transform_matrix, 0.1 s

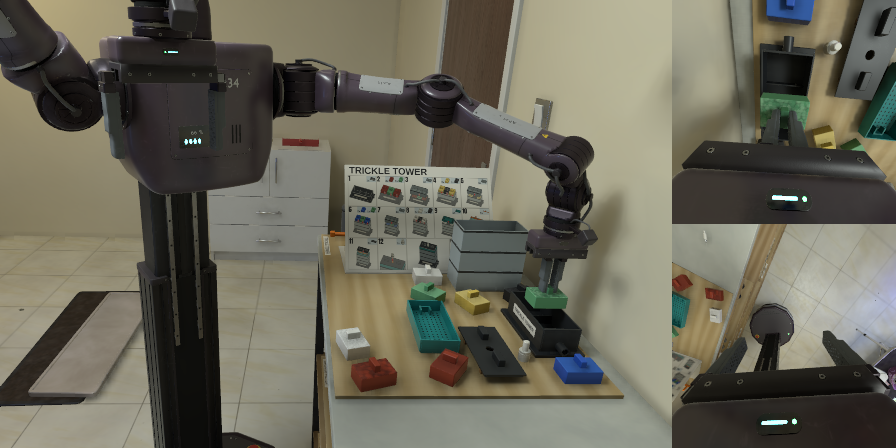R 408 -173 463, 0 0 -100, 0 -100 0, 110. L 530 575 124, 0 0 -100, -55 -84 0, 11. Base. Camera 1012 -377 584, -75 58 -34, 60 80 5
right matrix: 1.000 0.000 -0.002 0.408 0.000 -1.000 -0.002 -0.173 -0.002 0.002 -1.000 0.463; gripper: 0.110
left matrix: 0.836 -0.548 0.002 0.530 -0.548 -0.836 -0.002 0.575 0.003 0.001 -1.000 0.124; gripper: 0.011
base: 0.000 0.000 0.000

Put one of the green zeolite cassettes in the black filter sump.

right matrix: 1.000 0.000 -0.001 0.409 0.000 -1.000 0.000 -0.173 -0.001 0.000 -1.000 0.462
left matrix: 0.837 -0.548 0.002 0.530 -0.548 -0.837 -0.003 0.575 0.003 0.001 -1.000 0.120; gripper: 0.000
